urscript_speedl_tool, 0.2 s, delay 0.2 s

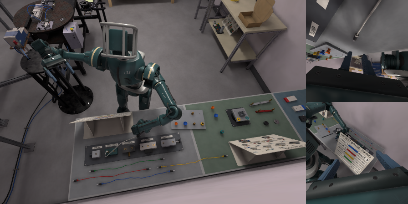R -532 738 587, 57 58 -59, -51 -32 -80, 110. L 7 1159 439, 48 72 51, -72 0 69, 31. Base. Camera 2099, 2 88 48, 100 -3 0

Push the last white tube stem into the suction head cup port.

speedl(in_tool([0.000, 0.000, 0.000, 0.00, 0.00, 0.00]), a=5) # right
rq_move(0) # right
speedl(in_tool([0.064, -0.037, 0.077, -0.05, 0.00, -0.05]), a=5) # left
rq_move(197) # left
set_base([0.000, 0.000, 0.00])
